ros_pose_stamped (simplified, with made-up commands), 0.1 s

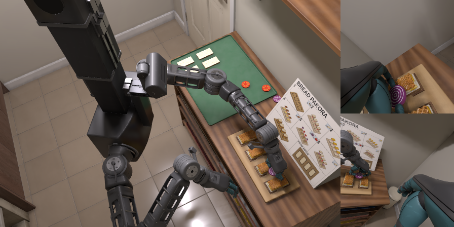R 452 -252 1135, 0 0 -100, 100 0 0, 96, tips 15 -12 123, 21 106 124, 4 106 125, -13 107 122. L 666 -51 875, -1 2 -100, -63 78 2, 24, tips 16 -20 107, 17 -74 107, 6 -45 66, -10 -42 58. Base. Camera 541 -691 2404, -23 49 -84, 97 21 -14
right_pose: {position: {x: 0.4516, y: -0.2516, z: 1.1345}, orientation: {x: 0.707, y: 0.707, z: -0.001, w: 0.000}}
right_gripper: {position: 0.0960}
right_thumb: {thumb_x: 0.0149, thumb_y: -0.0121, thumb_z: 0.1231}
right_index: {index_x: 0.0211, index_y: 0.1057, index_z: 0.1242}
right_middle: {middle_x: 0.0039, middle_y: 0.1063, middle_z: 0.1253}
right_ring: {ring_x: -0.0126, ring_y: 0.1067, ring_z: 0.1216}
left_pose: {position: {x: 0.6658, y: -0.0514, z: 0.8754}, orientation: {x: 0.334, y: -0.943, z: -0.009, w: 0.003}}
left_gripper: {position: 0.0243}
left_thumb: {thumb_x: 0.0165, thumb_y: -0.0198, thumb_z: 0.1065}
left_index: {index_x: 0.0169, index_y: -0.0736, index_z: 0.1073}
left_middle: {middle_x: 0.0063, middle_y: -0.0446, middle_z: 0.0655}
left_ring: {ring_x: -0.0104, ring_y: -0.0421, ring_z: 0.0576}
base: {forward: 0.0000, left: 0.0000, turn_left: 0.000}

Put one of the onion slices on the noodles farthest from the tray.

right_pose: {position: {x: 0.4513, y: -0.2515, z: 1.1344}, orientation: {x: 0.707, y: 0.707, z: 0.000, w: 0.000}}
left_pose: {position: {x: 0.6847, y: -0.0789, z: 0.8645}, orientation: {x: 0.305, y: -0.952, z: -0.007, w: -0.001}}
left_gripper: {position: 0.0091}
left_thumb: {thumb_x: 0.0167, thumb_y: -0.0232, thumb_z: 0.1058}
left_index: {index_x: 0.0175, index_y: -0.0695, index_z: 0.1062}
left_middle: {middle_x: 0.0063, middle_y: -0.0446, middle_z: 0.0649}
left_ring: {ring_x: -0.0104, ring_y: -0.0418, ring_z: 0.0578}
